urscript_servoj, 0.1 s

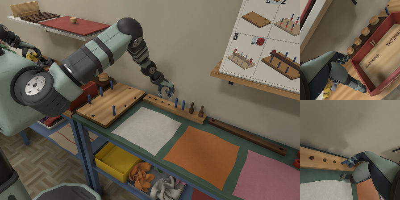R joints 121 19 22 89 41 6 12, 601 -300 111, 0 0 -100, 81 -59 0, 31, tips 13 18 105, 20 60 105, 5 61 106, -8 34 56. L joints 147 9 -66 131 -57 1 -45, 361 422 208, 0 0 -100, -100 0 0, 81, tips 13 10 103, 18 -89 104, 3 -89 105, -11 -90 102. Torso joints 722. Base. Camera -165 -699 694, 69 44 -58, 55 -84 2
servoj([2.1076, 0.3248, 0.3784, 1.5462, 0.7173, 0.1088, 0.2134]) # right
rq_move(158) # right
set_thumb([0.013, 0.018, 0.105]) # right
set_index([0.020, 0.060, 0.105]) # right
set_middle([0.005, 0.061, 0.106]) # right
set_ring([-0.008, 0.034, 0.056]) # right
servoj([2.5646, 0.1611, -1.1590, 2.2798, -0.9985, 0.0221, -0.7904]) # left
rq_move(0) # left
set_thumb([0.013, 0.010, 0.103]) # left
set_index([0.018, -0.089, 0.104]) # left
set_middle([0.003, -0.089, 0.105]) # left
set_ring([-0.011, -0.090, 0.102]) # left
set_torso([0.722])
set_base([0.000, 0.000, 0.0000])

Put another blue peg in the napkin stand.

servoj([2.0415, 0.3076, 0.3663, 1.3723, 0.7286, 0.0224, 0.2094]) # right
set_thumb([0.012, 0.017, 0.105]) # right
set_middle([0.006, 0.062, 0.106]) # right
set_ring([-0.008, 0.034, 0.055]) # right
